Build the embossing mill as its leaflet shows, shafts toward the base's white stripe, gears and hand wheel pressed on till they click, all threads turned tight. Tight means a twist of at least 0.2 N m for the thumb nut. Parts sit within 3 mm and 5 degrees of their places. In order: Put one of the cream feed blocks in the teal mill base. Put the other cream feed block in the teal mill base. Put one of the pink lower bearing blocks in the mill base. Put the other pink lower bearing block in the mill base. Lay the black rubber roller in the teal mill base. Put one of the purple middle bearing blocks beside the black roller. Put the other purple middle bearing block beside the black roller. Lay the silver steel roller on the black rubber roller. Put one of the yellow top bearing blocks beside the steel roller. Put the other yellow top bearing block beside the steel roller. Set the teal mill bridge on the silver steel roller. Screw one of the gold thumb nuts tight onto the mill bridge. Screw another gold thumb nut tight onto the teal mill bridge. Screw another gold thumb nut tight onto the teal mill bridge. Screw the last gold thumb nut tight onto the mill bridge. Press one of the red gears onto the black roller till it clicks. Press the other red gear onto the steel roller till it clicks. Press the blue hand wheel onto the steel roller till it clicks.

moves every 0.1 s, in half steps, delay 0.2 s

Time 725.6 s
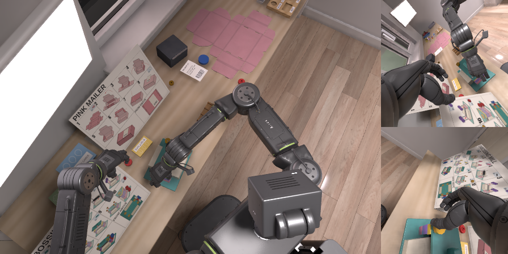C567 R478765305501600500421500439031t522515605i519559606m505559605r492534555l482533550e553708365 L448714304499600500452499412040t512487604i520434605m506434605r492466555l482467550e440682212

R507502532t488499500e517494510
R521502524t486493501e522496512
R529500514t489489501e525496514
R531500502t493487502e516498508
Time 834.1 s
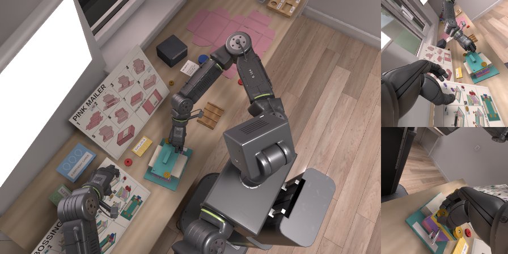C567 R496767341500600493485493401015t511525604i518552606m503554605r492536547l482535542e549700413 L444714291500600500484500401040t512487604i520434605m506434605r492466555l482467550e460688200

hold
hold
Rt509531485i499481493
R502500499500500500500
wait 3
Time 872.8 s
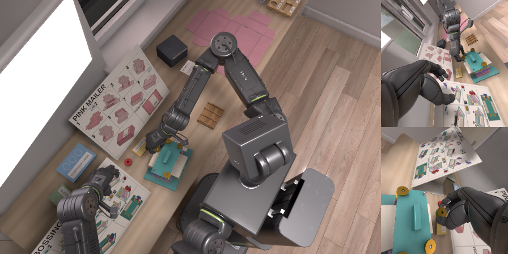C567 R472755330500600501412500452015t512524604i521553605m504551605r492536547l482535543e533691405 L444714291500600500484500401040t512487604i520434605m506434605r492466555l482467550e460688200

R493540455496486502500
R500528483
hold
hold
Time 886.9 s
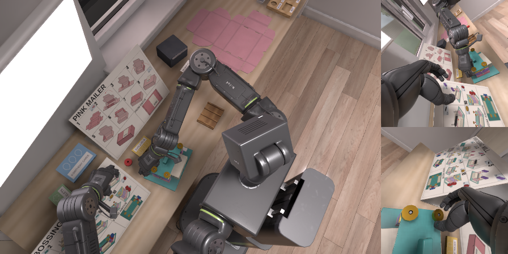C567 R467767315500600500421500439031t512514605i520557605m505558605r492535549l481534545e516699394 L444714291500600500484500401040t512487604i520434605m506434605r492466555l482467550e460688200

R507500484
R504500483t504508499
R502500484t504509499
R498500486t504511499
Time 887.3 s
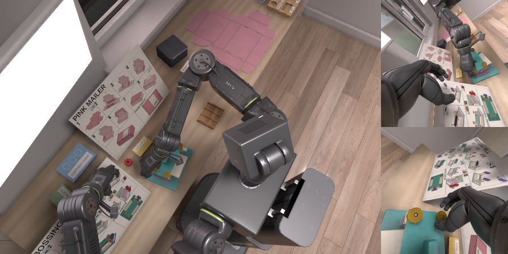C567 R468767313500600500421500439030t512514604i520557605m505558605r492535549l481534545e516700393 L444714291500600500484500401040t512487604i520434605m506434605r492466555l482467550e460688200

R495500487t503512498
R491500489t501512498
R489500489t500513498
R487500490t498513498
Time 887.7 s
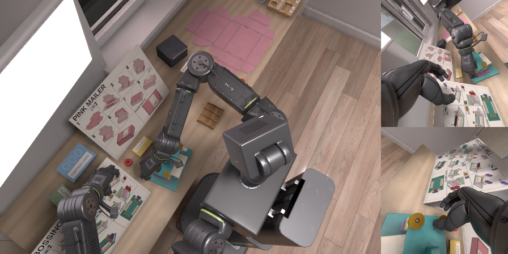C567 R468767311500600500421500439030t516515604i520557605m505558605r492535549l481534545e514700392 L444714291500600500484500401040t512487604i520434605m506434605r492466555l482467550e460688200

R485500495t497513498
R487500501t495506498
R488498507t495502499
R490498508t496498500
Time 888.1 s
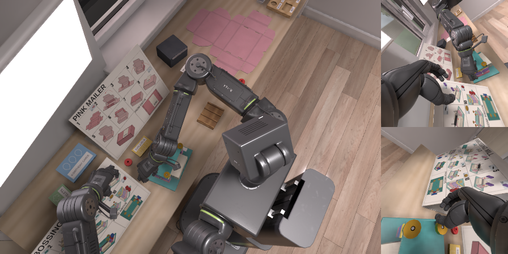C567 R465767309500600500421500439017t517528602i520557605m505558605r492535549l481534545e512701390 L444714290500600500484500401040t512487604i520434605m506434605r492466555l482467550e460688200

R490498506t497495501
R492500507t496493502
R496500510t496492502
R500500515t497492502
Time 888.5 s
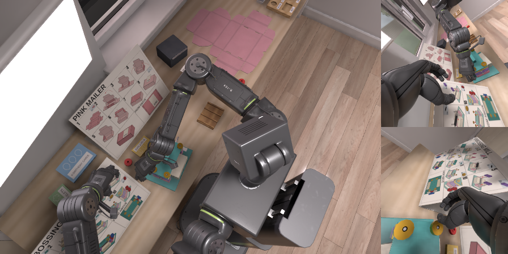C567 R463767310500600500421500439016t513529602i520557605m505558605r492535549l481534545e512700390 L444714291500600500484500401040t512487604i520434605m506434605r492466555l482467550e460688200

R502500516t498491501
R503500518t498489502
R505502517t498487502e507494508
R509502516t498485502
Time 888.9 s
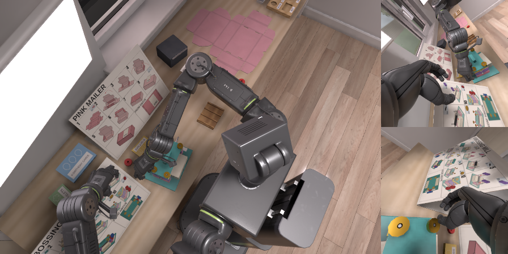C567 R462767312500600500421500439017t512528602i520557605m505558605r492535549l481534545e513700391 L444714291500600500484500401040t512487604i520434605m506434605r492466555l482467550e460688200

R514502514t498484502
R503500501t498482502
Rt499479503
Rt500478503
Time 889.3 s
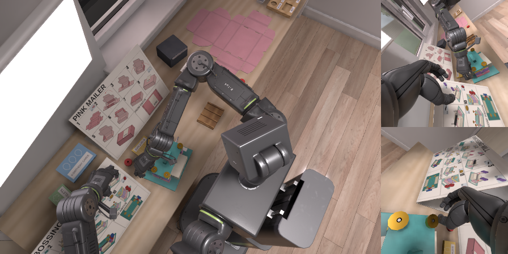C567 R462766314500600500421500439016t512529601i520557605m505558605r492535549l481534545e514699392 L443714290500600500484500401040t512487604i520434605m506434605r492466555l482467550e460688200

Rt501481502
Rt503488500
Rt504489500
R505498502t505487500i500505500m500504500r500500502l501500501
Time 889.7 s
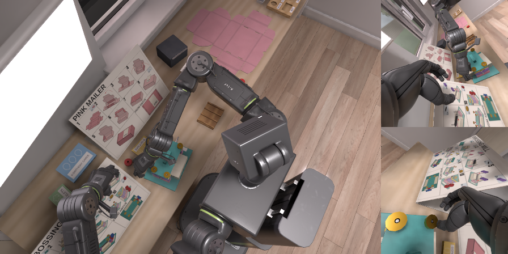C567 R462766314500600500421500439029t509516604i520557605m505558605r492535549l481534545e514699391 L444714291500600500484500401040t512487604i520434605m506434605r492466555l482467550e460688200

R504486509498498501500m500505500r500498503
R503474514498492501500t506488501r500498503l500500501
R506474510498478501500r500499503l500500501
R509484505498464501500t503500500l500500501
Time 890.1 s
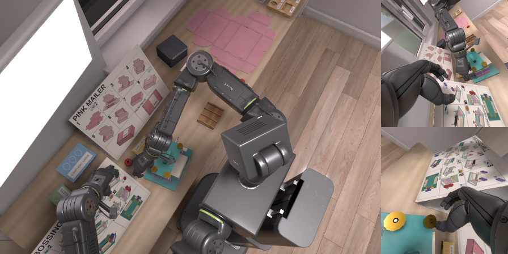C567 R461766314500600500421500438038t511510604i520562605m505562605r492534551l482534546e514699391 L444714291500600500484500401040t512487604i520434605m506434605r492466555l482467550e460688200

R510494503498454501500t499509500r500500502l500500501
R512498502498450501500t498511500l500500501
R513498501496448502500t498508500r500500501l500500501
R513498501496448502500r500501501l501499503
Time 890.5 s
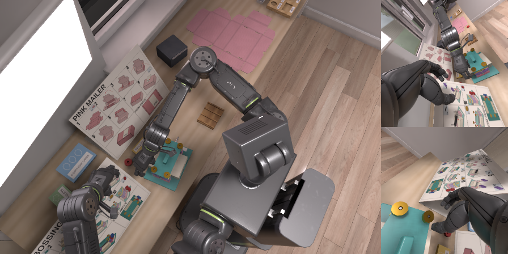C567 R463763315500600499437499422040t514510605i520562605m505563605r492533554l482534547e516696393 L444714291500600500484500401040t512487604i520434605m506434605r492466555l482467550e460688200

R513498501496448502500t499502500
R513500501498448501500l500500501
R513500501498448501500l500500501
R513500501497448499500
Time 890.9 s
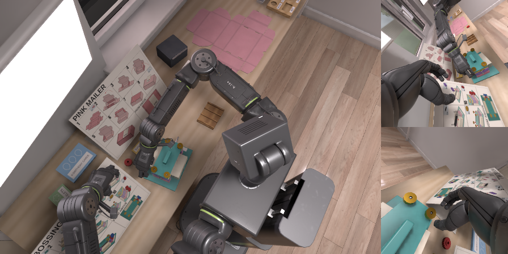C567 R465763315499600497464497407034t513515605i520562605m505563605r492534555l482533550e517701394 L444714291500600500484500401040t512487604i520434605m506434605r492466555l482467550e460688200

R513498501496450500500
R513498501496450502500e488528486
R513498501496450502500e484520481
R513500501498450501500
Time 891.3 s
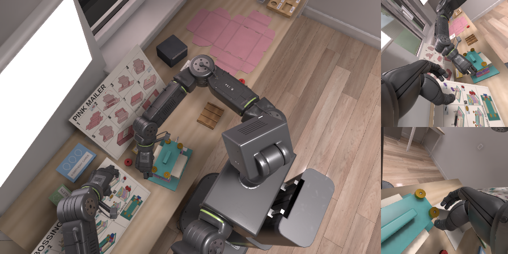C567 R466763315501600496495496400034t513516605i520562605m505563605r492534555l482533550e516709394 L444714291500600500484500401040t512487604i520434605m506434605r492466555l482467550e460688200

R513500499498452501500
R511500500498460501500
R507498501498474501500
R504498500
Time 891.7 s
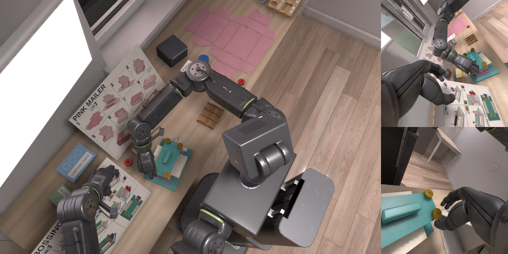C567 R468763315502600494525494403034t513516605i520562605m505563605r492534555l482533550e513712390 L444714291500600500484500401040t512487604i520434605m506434605r492466555l482467550e460688200

hold
hold
hold
hold
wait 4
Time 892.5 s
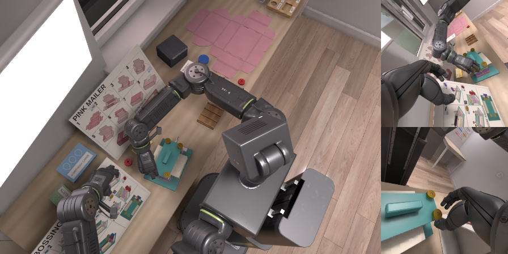C567 R469763315502600494533494406034t513516605i520562605m505563605r492534555l482533550e512713389 L444714291500600500484500401040t512487604i520434605m506434605r492466555l482467550e460688200

R505508502502500499500
R508516503
R507522501
R505520502
R503514501
hold
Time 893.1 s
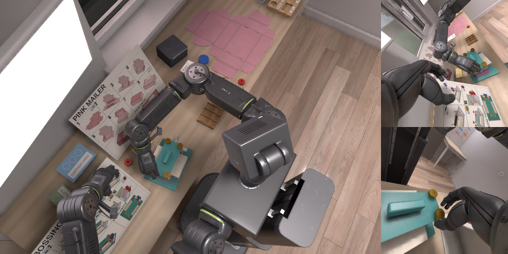C567 R469765316502600495533494406034t513516605i520562605m505563605r492534555l482533550e512715389 L444714291500600500484500401040t512487604i520434605m506434605r492466555l482467550e460688200

hold
hold
hold
Rt500503500i500499501m500498501
Rt500506500i500496501m500496501
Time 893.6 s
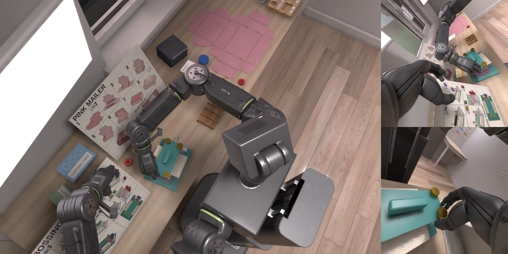C567 R469767316502600495533494406034t513516605i520562605m505563605r492534555l482533550e512716389 L444714291500600500484500401040t512487604i520434605m506434605r492466555l482467550e460688200

Ri500496500m500495500
Rt500505500i500494500m500494500
Rt500506500i500494500m500494500
Ri500494500m500495500
Rt500503500i500493500m500499500
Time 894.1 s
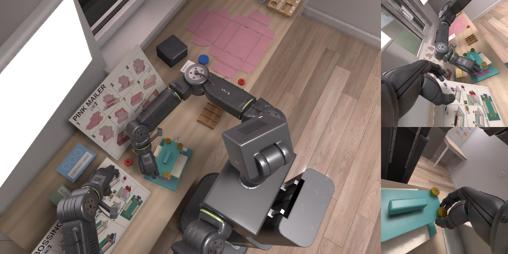C567 R469767316502600495533494406023t512521605i520558606m505556606r492534555l482533550e512716389 L444714291500600500484500401040t512487604i520434605m506434605r492466555l482467550e460688200

Rt501508498i500496499m500496498
Rt502521493i499491497m499490496r500500498l500500498
Rt504532486i498485494m499485493
Rt505535484i497483493m499483492r500500497l501500498
Rt505534484i497483493m499482492l501500498
Rr500500498
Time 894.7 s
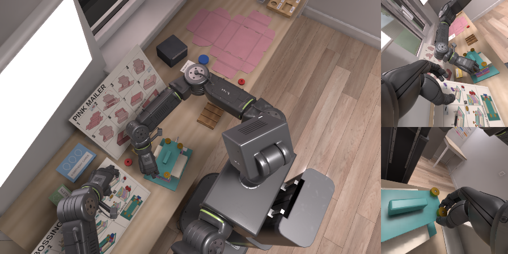C567 R469767316502600495533494406017t512524605i521553606m505554605r492534553l482533548e512716389 L444714291500600500484500401040t512487604i520434605m506434605r492466555l482467550e460688200

Rm501483492r500500498l500500498
hold
Ri496482493m502487493r500500498l500500498
hold
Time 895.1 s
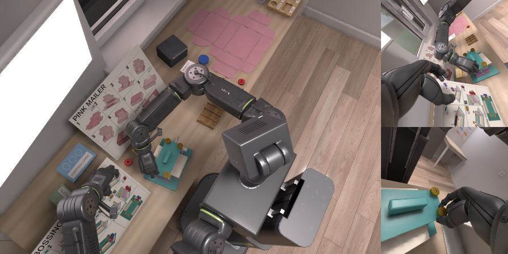C567 R469767316502600495533495406015t512525605i522553605m503551605r492534551l482533546e512716389 L444714291500600500484500401040t512487604i520434605m506434605r492466555l482467550e460688200

R506500500500500500500r500500498l500501498
R506500500
hold
R504500500500502500500r499501499l500501499
R504500498500514500500
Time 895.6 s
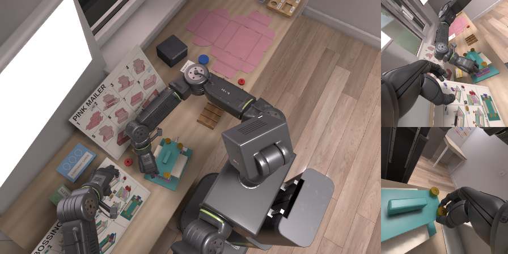C567 R469767316502600495532495406015t512525605i522553605m503551605r492534548l482534544e512715389 L444714291500600500484500401040t512487604i520434605m506434605r492466555l482467550e460688200

R502498499498528501500e514490518
R502498499498536501500
R502498499498540501500i495482492r500501499
R501498497500540500500
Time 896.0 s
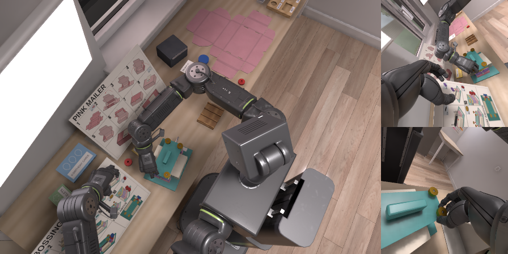C567 R469767316501600495522494403015t511525605i522552605m503551605r491535548l482535543e513715390 L444714291500600500484500401040t512487604i520434605m506434605r492466555l482467550e460688200

R501498497500540500500
R499498498500540500500t511534484m501485493r500501500
R499498498499542503500
R497498499501542502500t515534484e512466514
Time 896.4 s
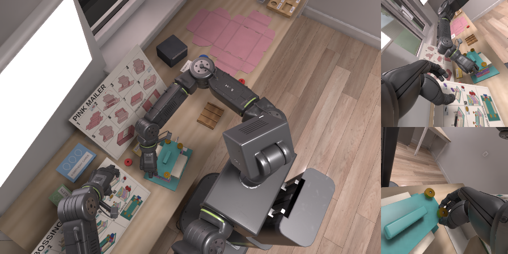C567 R470767316500600495499495400014t505525604i521551605m504552605r491535547l482535543e516712394 L444714291500600500484500401040t512487604i520434605m506434605r492466555l482467550e460688200

R498498501500540500500
R500498500500528500500t517531486i497484494m499488495
Rt517533484i497483493m499488494
R504498500t518534483i497482493m499488494
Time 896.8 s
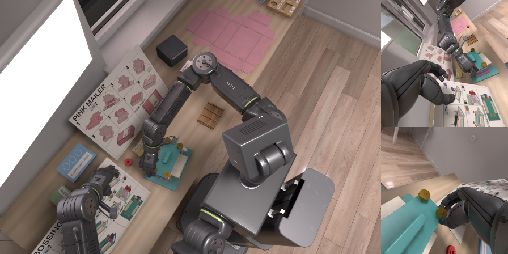C567 R469767315498600495475495403013t504526604i520552605m506551605r491536547l482535543e518707396 L444714291500600500484500401040t512487604i520434605m506434605r492466555l482467550e460688200

Rt519534483i496482492
Ri496481492m499487494
R504498500500502500500
R506498500499512498500t520534482i496481491
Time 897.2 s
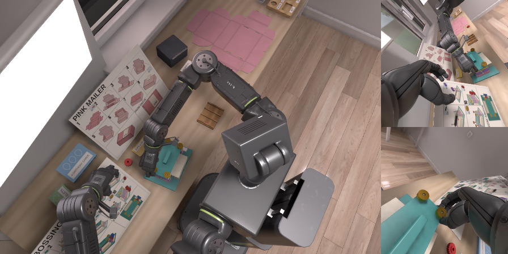C567 R469767315498600495472494404013t504526604i520552605m506551605r491536547l482535543e519706397 L444714291500600500484500401040t512487604i520434605m506434605r492466555l482467550e460688200

R510498498499520498500t518536481i490475488m499488495
hold
R510498498500510500500t520536481m499491496
hold
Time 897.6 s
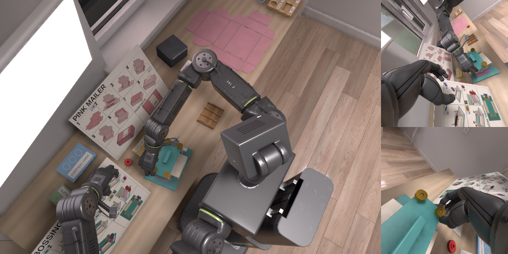C567 R468767316497600495465494407009t506528603i523552605m505546604r491536547l482535543e519705397 L443714291500600500484500401040t512487604i520434605m506434605r492466555l482467550e460688200

hold
hold
R507498497500512500500
R507498497500520500500e499476498
